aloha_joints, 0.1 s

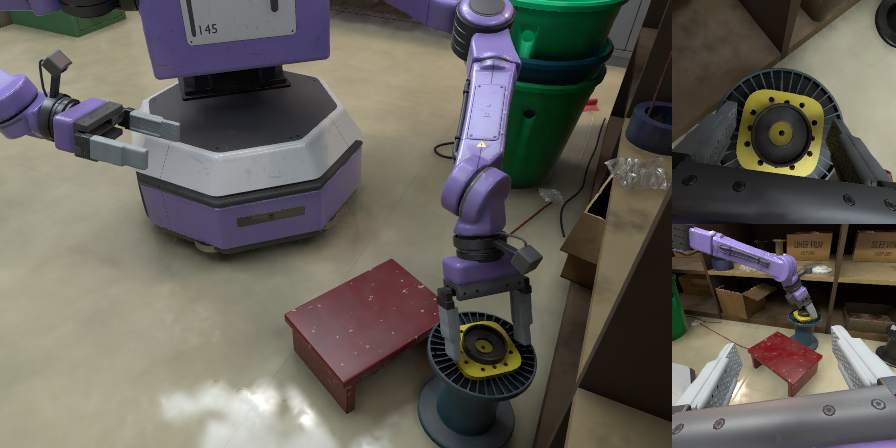R joints 78 103 78 140 3 -26 68, 395 -176 395, 47 86 -19, 88 -45 15, 94. L joints 78 30 80 62 -98 -54 -124, 712 209 189, 50 -3 -86, -6 -100 1, 94. Torso joints 125. Camera 1095 -136 772, -74 24 -62, 31 95 0
[1.354, 0.524, 1.404, 1.087, -1.717, -0.940, -2.172, 1.00, 1.362, 1.790, 1.360, 2.438, 0.061, -0.451, 1.192, 1.00, 0.125]

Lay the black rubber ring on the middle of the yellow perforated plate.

[1.368, 0.544, 1.402, 1.122, -1.717, -0.955, -2.154, 1.00, 1.362, 1.790, 1.359, 2.438, 0.061, -0.451, 1.192, 1.00, 0.125]
